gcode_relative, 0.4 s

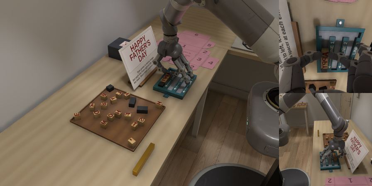R 509 -243 40, -6 1 -100, -99 14 6, 16, tips 0 -22 158, 30 105 171, 0 18 160, -30 106 170. Camera 294 713 697, 28 -73 -63, -93 -36 0

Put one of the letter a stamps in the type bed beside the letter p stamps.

G91 G1 X-0.4 Y2.4 Z-2.4 A-0.3 B-1.5 C-0.1 S1.3
